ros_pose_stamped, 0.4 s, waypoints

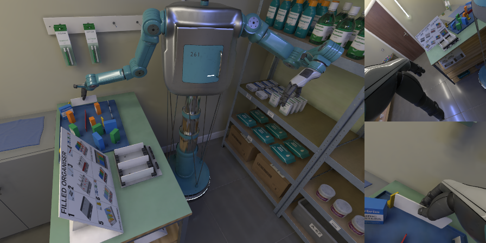R -152 -709 103, 3 -35 -94, -96 -27 7, 0, tips 15 40 124, 21 52 126, 5 54 125. L 400 329 422, 0 0 -100, -42 91 0, 96, tips 15 12 123, 21 -106 124, 4 -106 125. Base. Camera 1044 -264 857, -76 15 -63, 14 99 6
right_pose: {position: {x: -0.1524, y: -0.7093, z: 0.1034}, orientation: {x: 0.788, y: -0.590, z: 0.120, w: 0.131}}
right_gripper: {position: 0.0000}
right_thumb: {thumb_x: 0.0148, thumb_y: 0.0396, thumb_z: 0.1240}
right_index: {index_x: 0.0209, index_y: 0.0522, index_z: 0.1257}
right_middle: {middle_x: 0.0047, middle_y: 0.0537, middle_z: 0.1252}
left_pose: {position: {x: 0.4000, y: 0.3293, z: 0.4218}, orientation: {x: -0.217, y: 0.976, z: 0.000, w: 0.000}}
left_gripper: {position: 0.0960}
left_thumb: {thumb_x: 0.0152, thumb_y: 0.0120, thumb_z: 0.1231}
left_index: {index_x: 0.0212, index_y: -0.1057, index_z: 0.1242}
left_middle: {middle_x: 0.0041, middle_y: -0.1062, middle_z: 0.1253}
base: {forward: 0.0000, left: 0.0000, turn_left: 0.000}

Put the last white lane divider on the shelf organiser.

right_pose: {position: {x: -0.0973, y: -0.6707, z: 0.1844}, orientation: {x: 0.889, y: -0.431, z: 0.140, w: 0.067}}
right_thumb: {thumb_x: 0.0167, thumb_y: 0.0523, thumb_z: 0.1194}
right_index: {index_x: 0.0202, index_y: 0.0437, index_z: 0.1223}
right_middle: {middle_x: 0.0048, middle_y: 0.0492, middle_z: 0.1233}
left_pose: {position: {x: 0.3998, y: 0.3295, z: 0.4216}, orientation: {x: -0.217, y: 0.976, z: -0.001, w: 0.000}}
left_thumb: {thumb_x: 0.0151, thumb_y: 0.0119, thumb_z: 0.1231}
left_index: {index_x: 0.0212, index_y: -0.1056, index_z: 0.1243}
left_middle: {middle_x: 0.0041, middle_y: -0.1061, middle_z: 0.1253}
